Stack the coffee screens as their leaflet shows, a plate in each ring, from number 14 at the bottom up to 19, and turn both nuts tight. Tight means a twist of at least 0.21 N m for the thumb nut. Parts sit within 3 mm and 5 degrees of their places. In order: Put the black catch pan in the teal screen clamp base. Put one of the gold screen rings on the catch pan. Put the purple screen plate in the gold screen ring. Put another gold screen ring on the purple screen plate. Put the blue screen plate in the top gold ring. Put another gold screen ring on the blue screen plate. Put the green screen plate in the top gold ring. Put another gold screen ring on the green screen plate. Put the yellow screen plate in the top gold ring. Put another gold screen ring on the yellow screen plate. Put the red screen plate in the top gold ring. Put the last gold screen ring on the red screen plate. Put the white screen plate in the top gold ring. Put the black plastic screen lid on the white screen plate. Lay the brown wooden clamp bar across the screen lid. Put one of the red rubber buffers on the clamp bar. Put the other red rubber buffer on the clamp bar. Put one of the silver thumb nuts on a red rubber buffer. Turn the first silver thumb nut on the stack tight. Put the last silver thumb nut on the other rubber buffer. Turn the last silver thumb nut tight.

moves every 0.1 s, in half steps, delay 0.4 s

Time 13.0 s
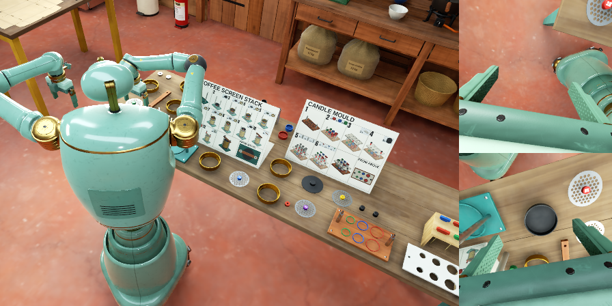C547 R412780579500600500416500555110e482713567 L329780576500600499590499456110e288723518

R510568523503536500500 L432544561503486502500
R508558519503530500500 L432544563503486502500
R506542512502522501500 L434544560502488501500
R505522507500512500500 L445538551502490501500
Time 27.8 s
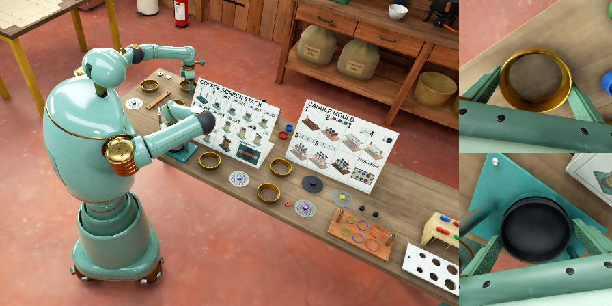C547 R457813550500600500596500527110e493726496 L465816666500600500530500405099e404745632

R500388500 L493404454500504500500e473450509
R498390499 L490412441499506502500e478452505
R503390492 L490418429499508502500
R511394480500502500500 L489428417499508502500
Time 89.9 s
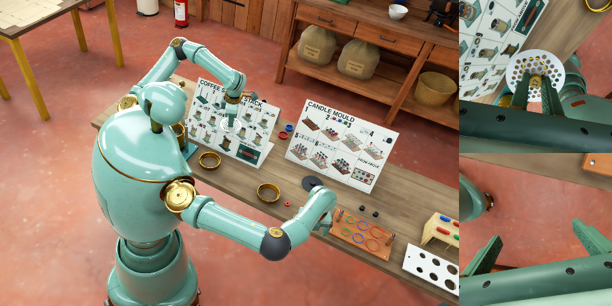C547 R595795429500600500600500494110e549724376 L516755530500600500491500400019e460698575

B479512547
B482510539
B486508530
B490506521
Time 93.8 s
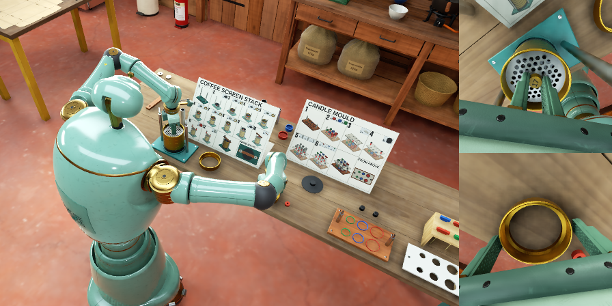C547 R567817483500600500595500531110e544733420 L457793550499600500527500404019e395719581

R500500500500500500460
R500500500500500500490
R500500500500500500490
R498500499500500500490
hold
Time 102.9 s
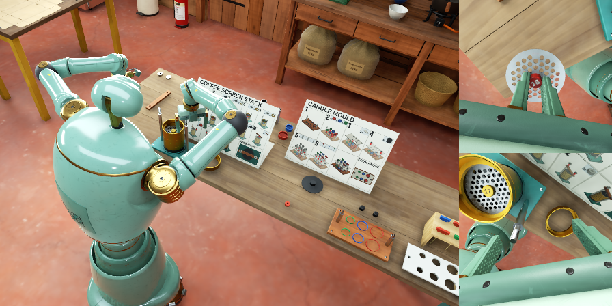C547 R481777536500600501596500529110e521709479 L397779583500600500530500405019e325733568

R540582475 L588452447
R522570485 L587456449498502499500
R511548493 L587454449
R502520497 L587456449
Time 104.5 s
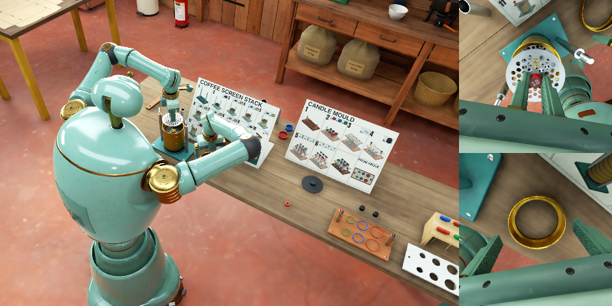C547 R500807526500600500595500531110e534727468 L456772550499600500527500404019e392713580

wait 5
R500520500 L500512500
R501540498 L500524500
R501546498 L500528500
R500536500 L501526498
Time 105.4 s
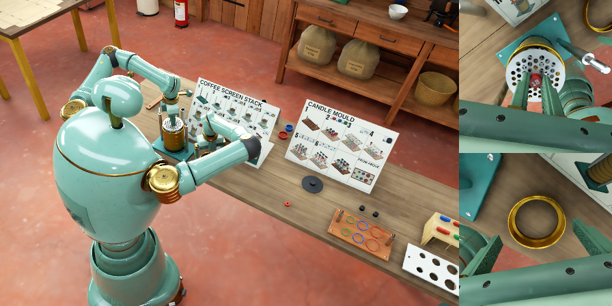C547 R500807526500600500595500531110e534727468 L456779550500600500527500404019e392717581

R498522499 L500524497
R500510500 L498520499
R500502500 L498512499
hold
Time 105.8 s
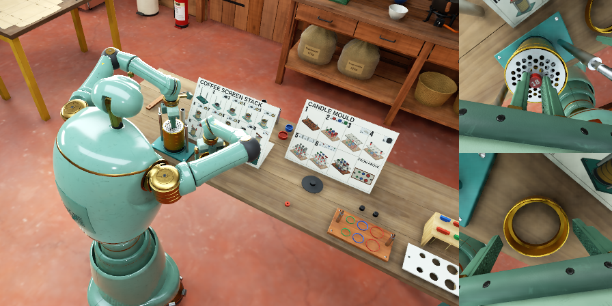C547 R500814526500600500595500531110e534731469 L456783550500600500527500404019e393720582

hold
R500500500500500500460
R500500500500500500460
R500500500500500500460
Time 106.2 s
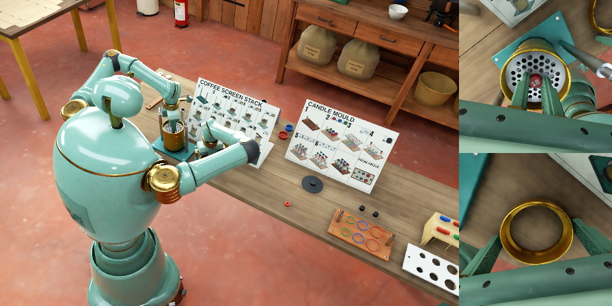C547 R500817526500600500595500530110e534733469 L457787550500600500527500404019e393723582

R500498500500500500490
R501498498500500500490
R500498500500500500490
hold
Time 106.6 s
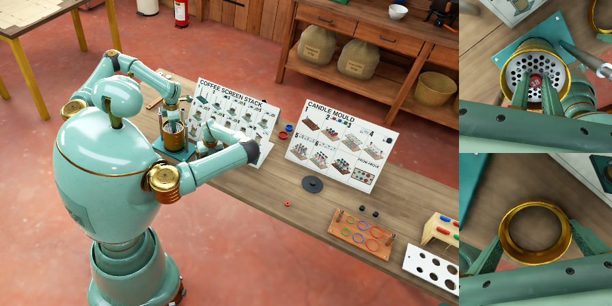C547 R500817526500600500595500530099e534733469 L457787550500600500527500404019e393723582

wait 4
L498502499
L498500499500500500521
hold
hold
hold
R498494499 L500494500
R495472496500498500500 L499472502e494492501
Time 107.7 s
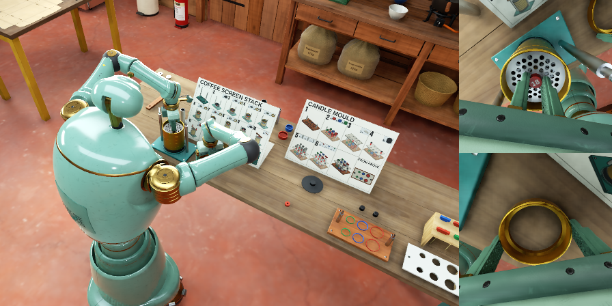C547 R500817526500600500595500530099e534733469 L457787550500600500527500404019e393723582

R488446496 L498446509500500500506
R472422490500496500500 L496424525500498500500
R454410487500492500500 L494416546500494500500
R440412483498490499500 L491432572500492500500
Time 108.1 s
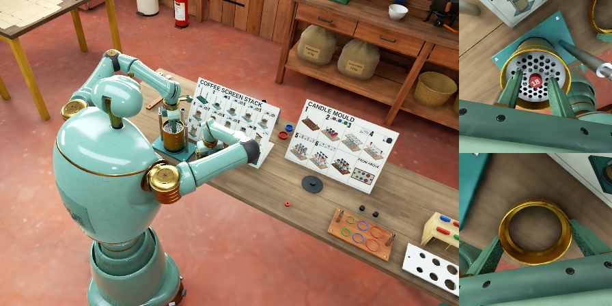C547 R500817526500600500595500530099e534733469 L457787550500600500527500404040e393722582

R431420484497490500500 L490458594500490500500
R424424486499488502500 L490482607502488501500
R419430490499488502500 L488500608502488501500
R415434491500488500500 L488506608502488501500
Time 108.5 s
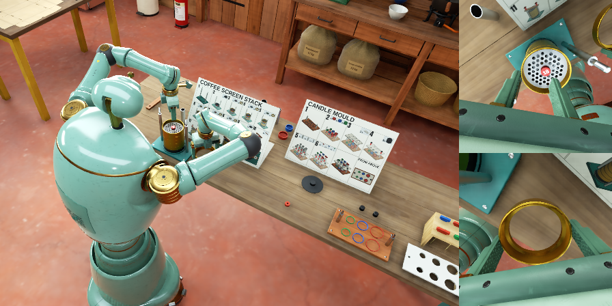C547 R495802525500600501594500534099e534724468 L456773555500600500529500404046e389715581

R413436497500486500500 L487508607502488501500
R409436505500486500500 L488510608502488501500
R409440509499486502500 L490510609503488500500
R409444515499486502500 L490510609503488500500
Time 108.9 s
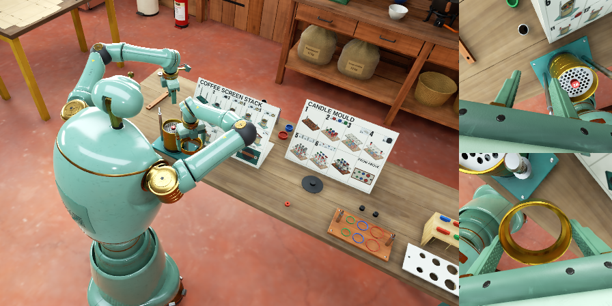C547 R477784521500600500591500542099e529714471 L453768580500600499537499407046e382715582

R410442521500486500500 L490510607503488500500
R413444526500486500500 L489508588503490500500
R416446528502486501500 L494506566503492500500
R431452527502488501500 L496504538
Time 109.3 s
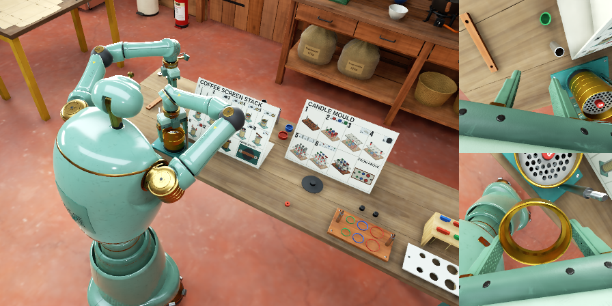C547 R458771522500600500585500552099e518706480 L451769603500600499545499411046e381719583

R450464522502492501500
R473480512
R489494504500498500500
R500500500
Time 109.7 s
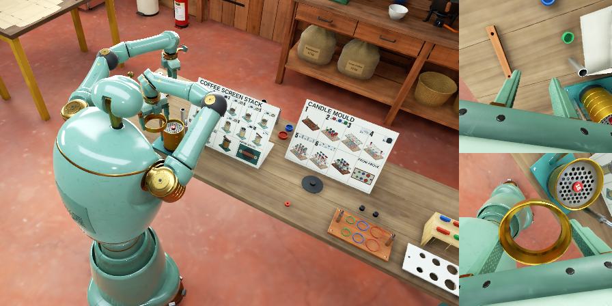C547 R442760527501600500580500560099e502699489 L449771619500600499551499414046e387723583

hold
hold
hold
hold
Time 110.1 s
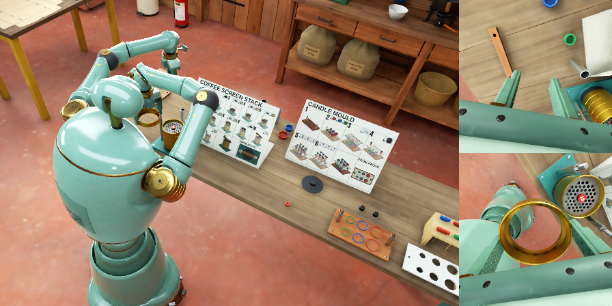C547 R435756530500600500578500563099e495697491 L448771620500600500551500414046e387723583

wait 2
B501502497
B504508487
R500498500 B509516473
B514524459
B518531447
B520535439
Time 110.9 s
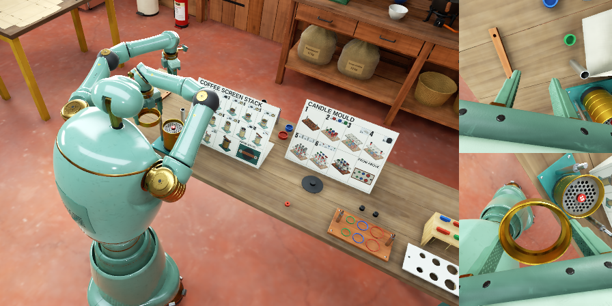C547 R435756530500600500578500563099e495697491 L449771621500600500551500414046e387723584

B522537435
B522537435
B521536436
L500500500 B519532444
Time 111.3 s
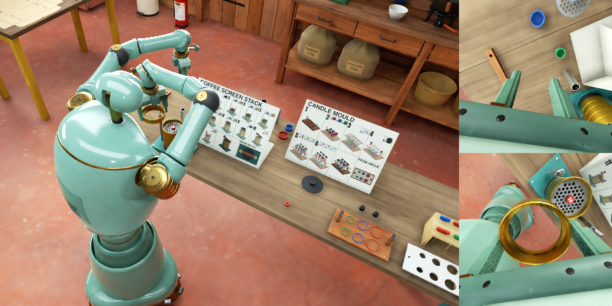C547 R440756537500600500585500553099e496697491 L464771625500600500541500409046e399723595

B515526455
B511519468
L497496498500498500500 B506511482
hold
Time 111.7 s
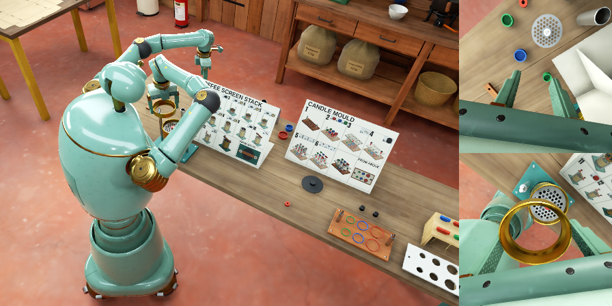C547 R451756546500600500593500536099e496697490 L491771628500600500523500403046e421723611

hold
hold
hold
L500500500
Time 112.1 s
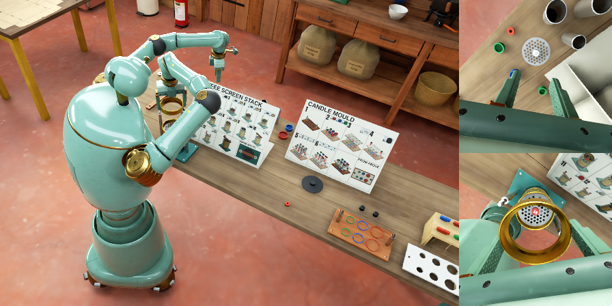C547 R457756550500600500596500527099e497697490 L505771628500600500513500401046e434723618

hold
hold
R498520499 L498526499
R498546496 L498558499
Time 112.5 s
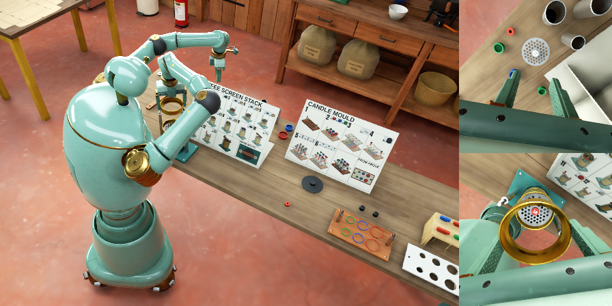C547 R457756550500600500596500526099e497697490 L505771628500600500514500401046e434723618

R498568496 L498588499
R501576496502498501500 L497598498
R498568496 L495606496
R498548496 L498602496
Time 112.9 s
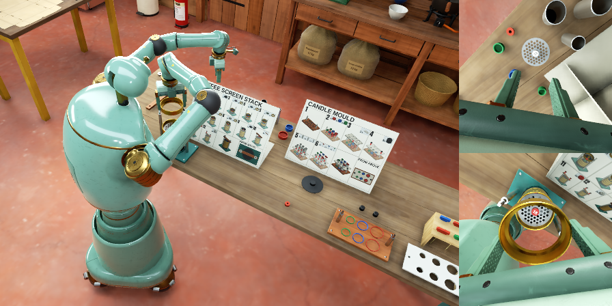C547 R457757550500600500596500526099e497698491 L505773628500600500514500401046e434724618

R498526496 L497586498
L497564498
L498534499
hold
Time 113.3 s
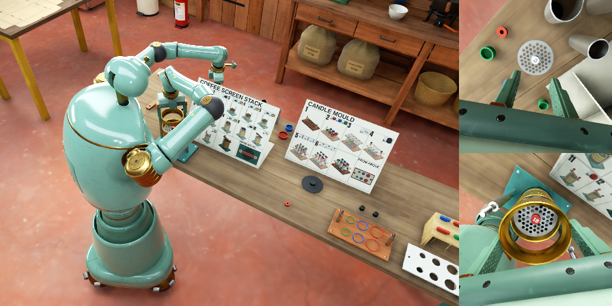C547 R457773550500600500596500527099e500706493 L505794628500600500514500401046e434735620

hold
hold
hold
hold
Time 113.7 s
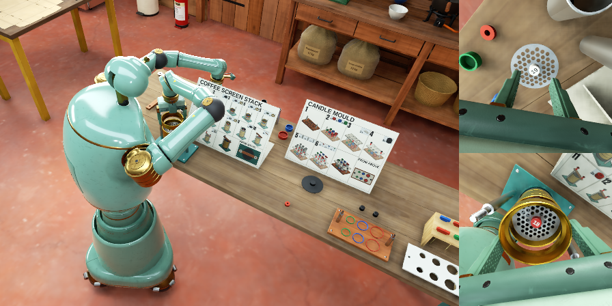C547 R457776549500600500596500527099e501708493 L504808627499600500514500401046e434742619

L501498498
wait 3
R500516500 L497520500
R502532501 L496540502
R502534501 L498546503
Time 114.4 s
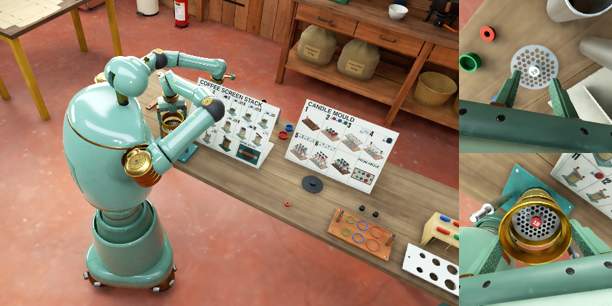C547 R457776549500600500596500527099e501708493 L505808627500600500514500401046e434742619

R498524499 L499538502
R498514496 L498522499
L498510499
hold
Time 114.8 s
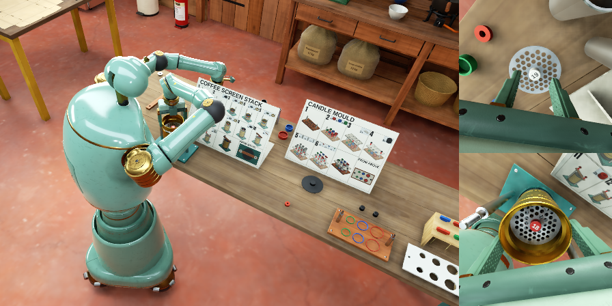C547 R457780549500600500596500527099e501710494 L504813627500600500514500401046e434745619

L500500500
L500498500500500500460
L500498500500500500460
L500498500500500500460
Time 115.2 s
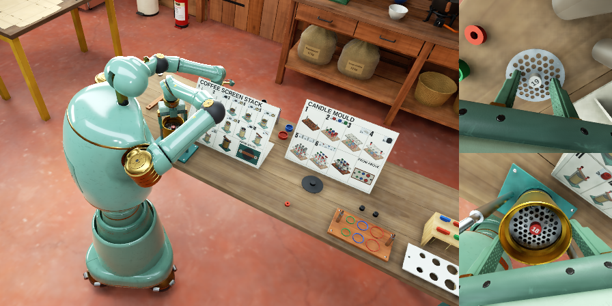C547 R457782549500600500596500527099e501711494 L504819628500600500514500401046e435748618

hold
hold
hold
hold
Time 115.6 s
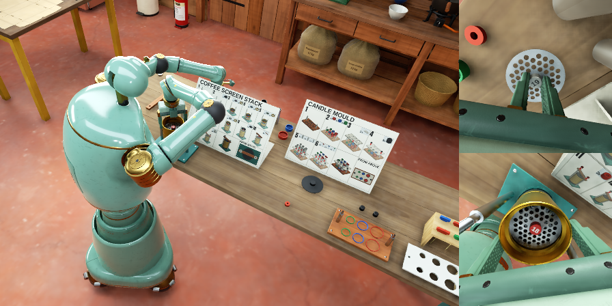C547 R457782549500600500596500527099e501711494 L504819628500600500514500401019e435748618

hold
R498506499498500499514
hold
R498502499500500500500
hold
R498482499 L500482497
R500454500 L498456499e494472508
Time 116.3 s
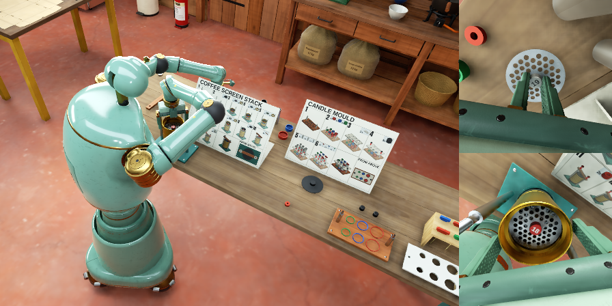C547 R457783549500600500596500527110e501712495 L504819628500600500514500401019e435748618

R505424494 L498428499e493456509
R512404484500502500500 L498406499
R527410465500504500460 L498394499
R547436443500508500460 L498392499
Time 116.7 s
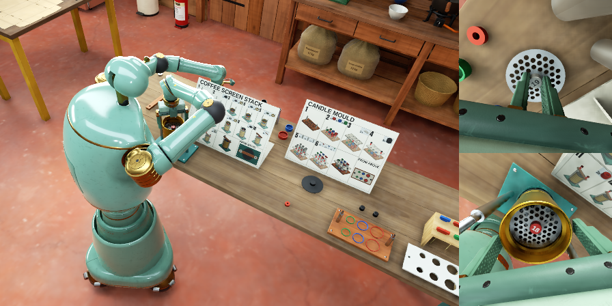C547 R457782549500600500596500527110e501711494 L505817628500600500514500401019e435747618

R564468426500510500460 L500392500
R570498418499510502475 L500390497
R573520415497510500500 L498392493
R573528415498510499500 L494392488500502500500
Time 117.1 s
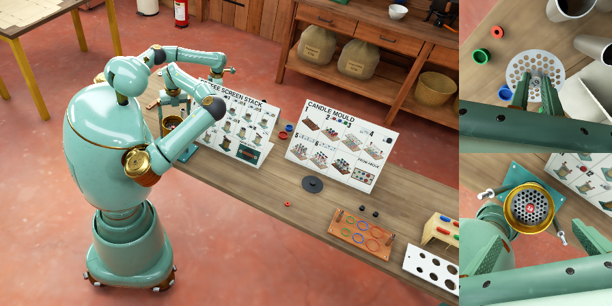C547 R461763544500600501597500525092e502701487 L504796628500600500514500401019e433737620

R571530413498510499500 L491392480502504501500
R571532413498510499500 L488394467502506501500
R572532412497510500500 L483404454499506502500
R574532413497510500500 L477416439499510502500
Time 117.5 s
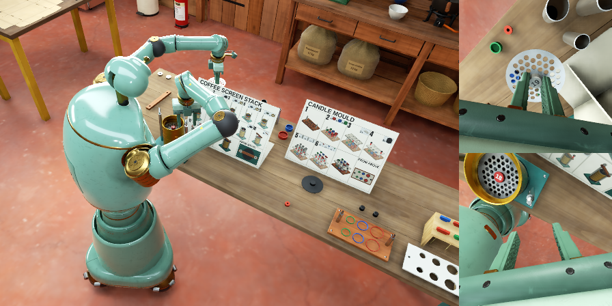C547 R475762530500600501598500519052e511700468 L504776627500600500514500401019e433726620

R573532415498510499500 L471434424499512502500
R571532413498510499500 L465452409499514502500
R570532415498510499500 L463474402499516502500
R570532415498510499500 L464490400499516502500
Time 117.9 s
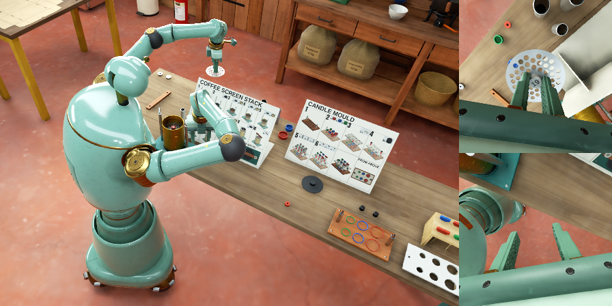C547 R490768512500600501599500512052e517705445 L502755621500600500510500400019e431714618

R571532416498510499500 L464504400499516502500
R573532415498510499500 L462514396497516500500
R573532415498510499500 L461522398497516500500
R571532413498510499500 L463526399499518502500
